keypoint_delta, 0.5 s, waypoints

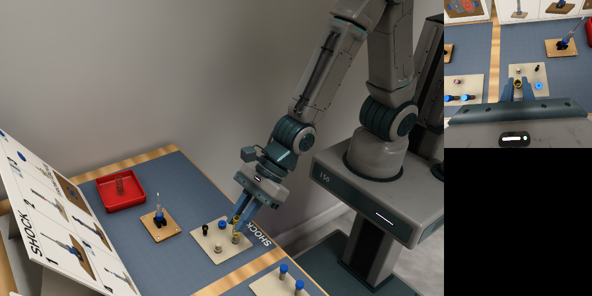R 54 603 593, -50 78 -38, -59 1 81, 16. Base. Camera 1517, 2 57 82, 100 -4 0

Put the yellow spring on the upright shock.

R442424510487500515497500511 B500500500
